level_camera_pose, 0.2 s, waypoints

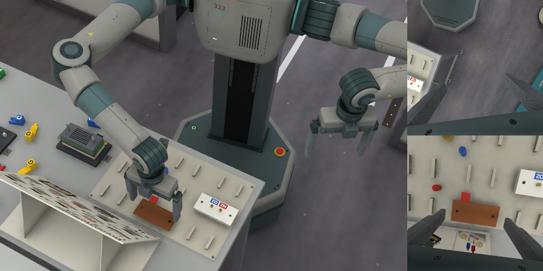R -106 1365 731, 0 100 1, 89 0 -46, 128. L 367 1189 802, 0 100 0, 100 0 8, 128. Base. Camera 2279, 2 81 58, 100 -2 0
R473841433500600501589500454128 L592797450500600500600500508128 B500500500

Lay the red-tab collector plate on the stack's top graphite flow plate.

R474843432500600500589500454128 L591797451
